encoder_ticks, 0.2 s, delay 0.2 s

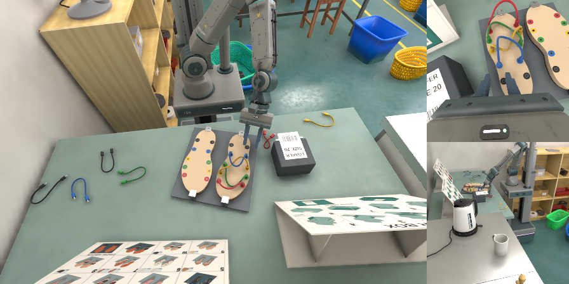R joints -96 34 -66 130 -5 17 69, 457 189 869, 53 -24 -81, -43 -90 -1, 33. Torso joints 423. Camera 884 64 1516, -57 -2 -82, 8 99 -8
960,2432,1301,3529,1995,2238,2836,33,423

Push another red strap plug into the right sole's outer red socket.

1098,2275,1518,3484,2097,2409,2682,40,423
